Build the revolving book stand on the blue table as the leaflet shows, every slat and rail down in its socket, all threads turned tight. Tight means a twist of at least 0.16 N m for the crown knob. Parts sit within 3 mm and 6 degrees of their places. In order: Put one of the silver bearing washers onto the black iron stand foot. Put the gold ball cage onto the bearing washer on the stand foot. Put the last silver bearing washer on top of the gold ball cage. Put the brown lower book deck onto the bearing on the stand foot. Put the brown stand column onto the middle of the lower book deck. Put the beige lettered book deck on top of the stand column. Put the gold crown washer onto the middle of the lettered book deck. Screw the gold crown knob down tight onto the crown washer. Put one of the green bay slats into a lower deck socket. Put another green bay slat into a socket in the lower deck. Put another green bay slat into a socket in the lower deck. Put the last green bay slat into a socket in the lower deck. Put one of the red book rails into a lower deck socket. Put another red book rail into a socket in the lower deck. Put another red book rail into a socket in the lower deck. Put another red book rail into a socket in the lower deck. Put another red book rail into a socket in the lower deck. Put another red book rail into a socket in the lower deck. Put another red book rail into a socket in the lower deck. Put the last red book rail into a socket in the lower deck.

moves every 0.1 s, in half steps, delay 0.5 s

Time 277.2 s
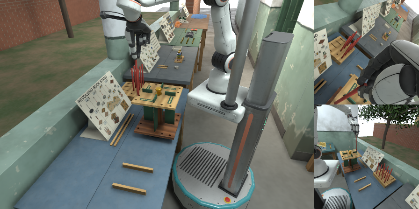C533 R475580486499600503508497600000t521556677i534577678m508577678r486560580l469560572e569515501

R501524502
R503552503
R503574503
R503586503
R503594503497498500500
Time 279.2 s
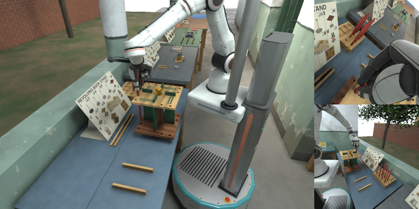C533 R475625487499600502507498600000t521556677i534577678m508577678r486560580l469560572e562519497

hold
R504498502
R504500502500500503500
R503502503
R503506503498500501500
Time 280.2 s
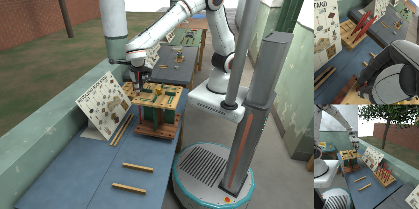C533 R475628487498600501507499600000t521556677i534577678m508577678r486560580l469560572e562519497

hold
hold
hold
hold
hold
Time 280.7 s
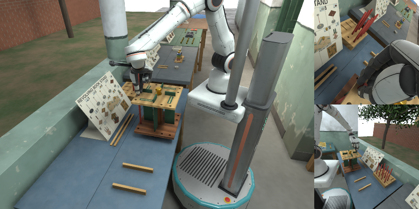C533 R475630487497600500507500600000t521557676i534577678m508577677r486560580l469560572e561519497

R503494500
R504490502
R501488502
R501490502
R501494502
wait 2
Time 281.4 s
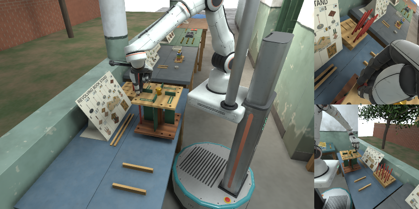C533 R475630487498600500507500600000t521557676i534577678m508577678r486560580l469560572e561519497

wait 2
R501502502
R501508502
R501510502
R503510500
R503508500
R501510502
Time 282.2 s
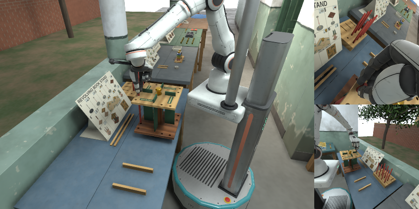C533 R475628488498600500507500600000t521557676i534577678m508577678r486560580l469560572e562519497

R501498502
hold
hold
hold
hold
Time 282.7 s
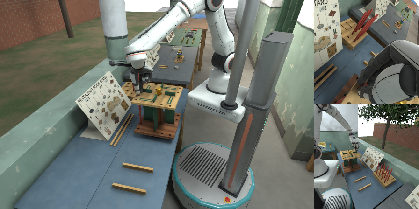C533 R475630487498600500507500600000t521557676i534577678m508577678r486560580l469560572e561519497

hold
R503494503
R503490503
R501488502
R501490502
R503494500
hold
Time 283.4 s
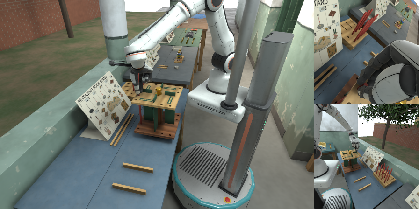C533 R475630487498600500507500600000t521557676i534577678m508577677r486560580l469560572e561519497

hold
R501498502
R501498502502500499500
hold
R502500499502500499500
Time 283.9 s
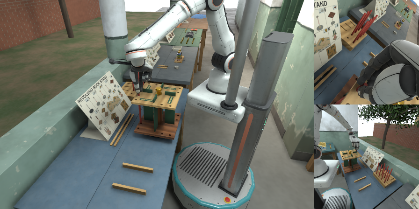C533 R475628488498600500507500600000t521557676i534577678m508577678r486560580l469560572e562519497

hold
R500498500
hold
hold
hold
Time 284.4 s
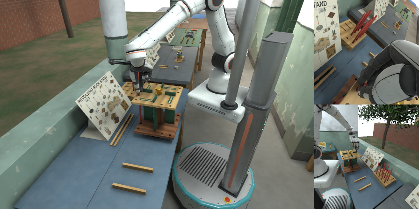C533 R476628487498600501507499600000t521557676i534577678m508577678r486560580l469560572e562519497

R503500500501500502500
R503500500500500503500
R504504502
R503508503
R501510502
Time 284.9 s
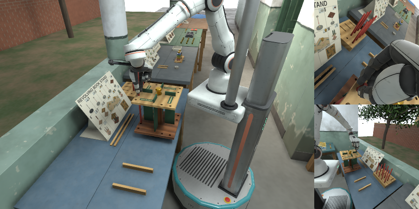C533 R475628487499600501507499600000t521557676i534577678m508577678r486560580l469560572e561519497

R501510502
R501510502
R501498502
hold
hold
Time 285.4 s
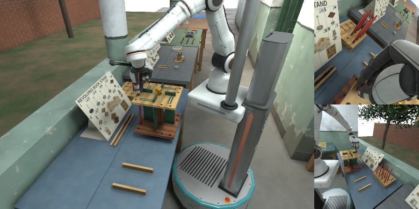C533 R476629487498600501507499600000t521557676i534577678m508577678r486560580l469560572e561519497

hold
hold
hold
R504494502
R504490502
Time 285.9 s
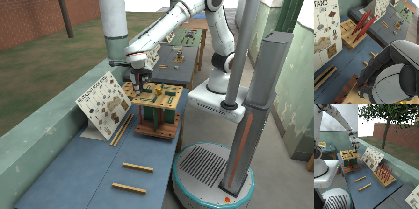C533 R475630487498600501507499600000t521557676i534577678m508577677r486560580l469560572e561519496

R501488502
R501490502
hold
hold
hold
hold
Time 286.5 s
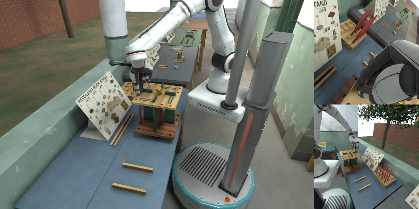C533 R476629487498600501507499600000t521557676i534577678m508577678r486560580l469560572e561519497

R500500500502500499500
R500502500
R500506500
R503508500
R503510500
R501510502
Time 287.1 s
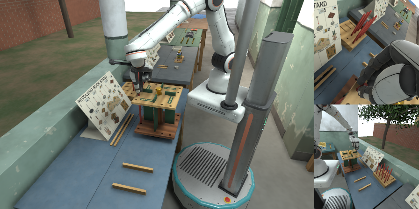C533 R476628487498600501507499600000t521557676i534577678m508577678r486560580l469560572e562519497

R501510502
R503496500
R504494502
hold
hold
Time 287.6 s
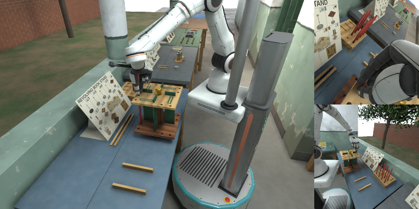C533 R475630487498600502507498600000t521557676i534577678m508577677r486560580l469560572e560520496

hold
hold
R501494502
R501490502
R501488502
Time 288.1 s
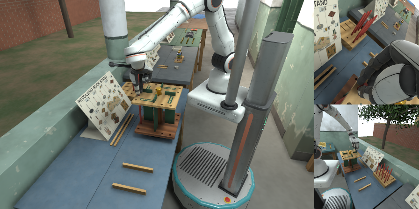C533 R475630487498600502507498600000t521557676i534577678m508577677r486560580l469560572e560520496

R501490502
hold
hold
hold
hold
hold
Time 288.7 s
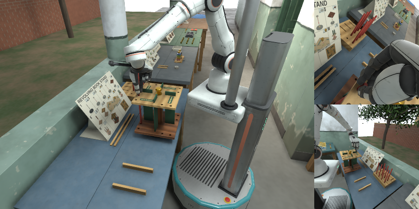C533 R476629487498600502507498600000t521557676i534577678m508577677r486560580l469560572e561519496

R503502500
R503508500
R501510502
R501510502
R501510502
R501498502
hold
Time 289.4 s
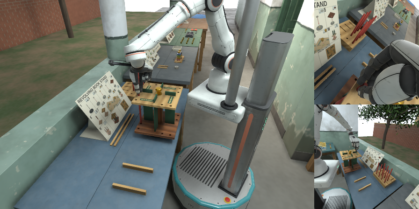C533 R476629487498600502507498600000t521557676i534577678m508577677r486560580l469560572e561519496

hold
hold
hold
hold
hold
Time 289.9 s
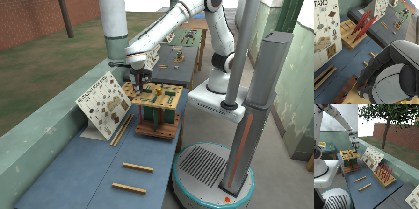C533 R475630487498600502507498600000t521557676i534577678m508577677r486560580l469560572e560520496

R504494502
R504490502
R501490502
R500492500
R501494502
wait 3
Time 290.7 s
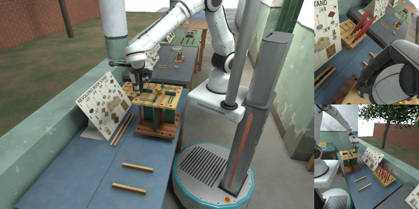C533 R476629487498600502507498600000t521557676i534577678m508577677r486560580l469560572e561519496

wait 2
R501502502
R501508502
R503510500
R503510500
R501510502
R503510503
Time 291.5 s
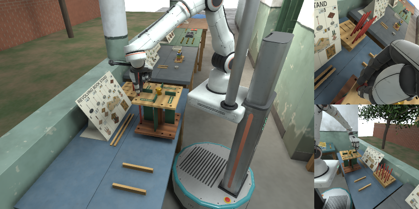C533 R475628487498600502507498600000t521557676i534577678m508577677r486560580l469560572e561519496

R504496502
R503494500
hold
hold
hold
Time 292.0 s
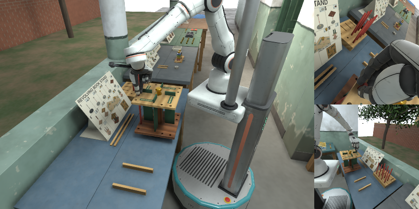C533 R475631487498600502507498600000t521557676i534577678m508577677r486560580l469560572e560520496

hold
R503472503
R503442503
R501418502
R501412502
R500408503500500500500
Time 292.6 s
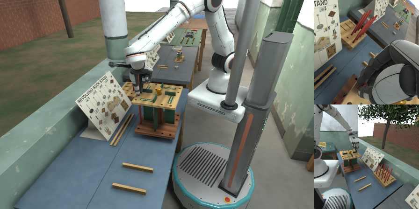C533 R475630487498600502507498600000t521557676i534577678m508577677r486560580l469560572e560520496

R501408502
R501408502
R501410502
R501414502
R501420502
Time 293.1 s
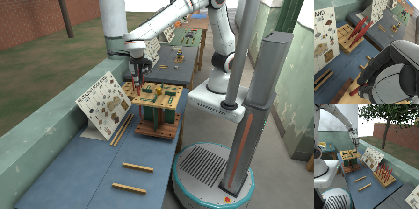C533 R475615487498600502507498600000t521557676i534577678m508577677r486560580l469560572e566517499

R501438502
R501456502
R499466498
R497470497
R495484494
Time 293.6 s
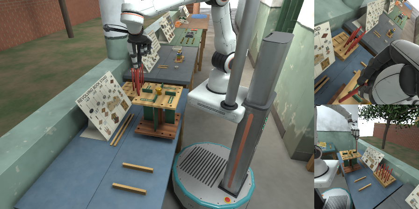C533 R475590487498600501507499600000t521557676i534577678m508577677r486560580l469560572e570514501

R494496492
R496500495
R500500500
hold
hold
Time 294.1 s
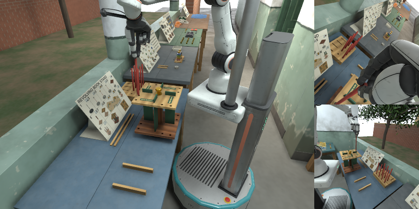C533 R475577487498600502507498600000t521557676i534577678m508577677r486560580l469560572e570515501

R503500500501500502500
R504502499504500502500
R504502499
R506502500503500500500
R506502500503500500500
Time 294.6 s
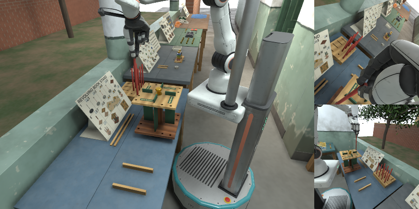C533 R474577486498600502507498600000t521557676i534577678m508577677r486560580l469560572e569515500

hold
hold
hold
R503498503
R505498506
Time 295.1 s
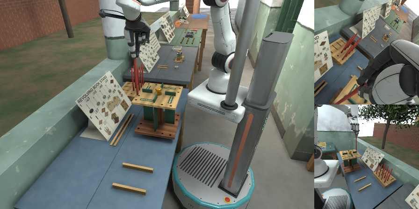C533 R474578485497600505507496600000t521557676i534577678m508577677r486560580l469560572e569515500

R506500508
R505502506
R504504505
R503504503
R503506503
R504508502
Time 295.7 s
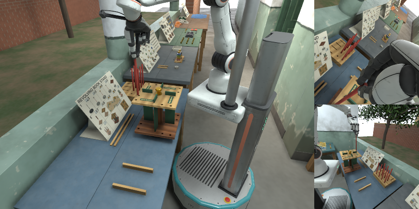C533 R475578486497600505507495600000t521557676i534577678m508577677r486560580l469560572e569515500

R504510502
R501508502
R501508502
hold
hold
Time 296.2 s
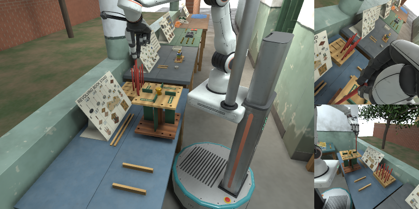C533 R475579486497600505507495600000t521557676i534577678m508577677r486560580l469560572e570515500

hold
R501522502
R501550502
R501574502500498500500
R503588500
